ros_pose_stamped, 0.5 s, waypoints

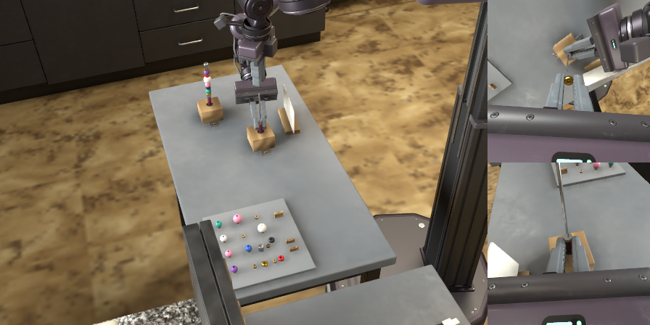R 457 -31 58, -9 86 -50, 99 10 0, 9. L 455 -24 206, 0 0 -100, -41 -91 0, 12. Base. Camera 450 1227 1067, 3 -74 -67, -100 0 -5
right_pose: {position: {x: 0.4567, y: -0.0308, z: 0.0583}, orientation: {x: -0.579, y: -0.643, z: -0.337, w: 0.372}}
right_gripper: {position: 0.0086}
left_pose: {position: {x: 0.4552, y: -0.0245, z: 0.2060}, orientation: {x: 0.978, y: -0.207, z: 0.000, w: 0.000}}
left_gripper: {position: 0.0120}
base: {forward: 0.0000, left: 0.0000, turn_left: 0.000}

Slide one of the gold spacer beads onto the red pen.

right_pose: {position: {x: 0.4566, y: -0.0311, z: 0.0582}, orientation: {x: -0.579, y: -0.643, z: -0.336, w: 0.371}}
right_gripper: {position: 0.0001}
left_pose: {position: {x: 0.4549, y: -0.0206, z: 0.1738}, orientation: {x: 0.978, y: -0.207, z: 0.000, w: 0.000}}
left_gripper: {position: 0.0001}
base: {forward: -0.0001, left: 0.0000, turn_left: 0.000}
